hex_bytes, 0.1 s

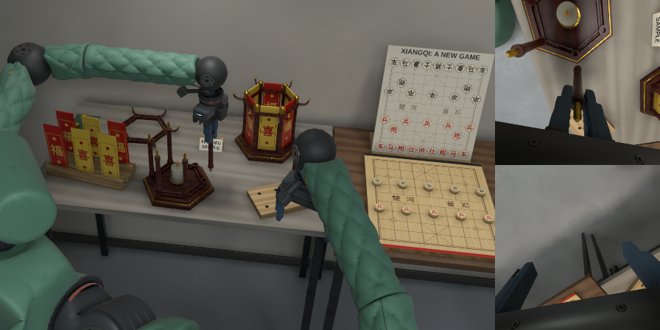R 168 956 982, 0 100 0, -86 0 51, 110. L -59 1045 1422, 1 100 1, 51 -1 86, 15. Base. Camera 1256, 3 63 78, 100 -4 0

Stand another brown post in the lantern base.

7FF8077FE80080080000082B7ED870800800800ECA800800800
